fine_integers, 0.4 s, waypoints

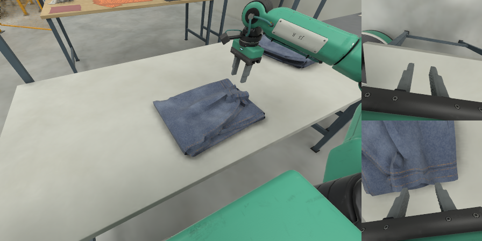R 541 -488 904, 0 1 -100, 100 -8 0, 50. L 448 369 935, 5 0 -100, 100 1 5, 30. Base. Head -26 46. Camera 126 -35 1242, 63 -30 -72, -43 -90 0
54127,-48780,90449,-23020,-21339,-122,5001,44767,36943,93496,21889,22077,589,2984,0,0,0,-4500,7996

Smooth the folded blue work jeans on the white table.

52975,-45132,97268,-27078,-15961,-82,5301,44762,36941,93498,21891,22077,588,2984,9,8,2,-4494,7996
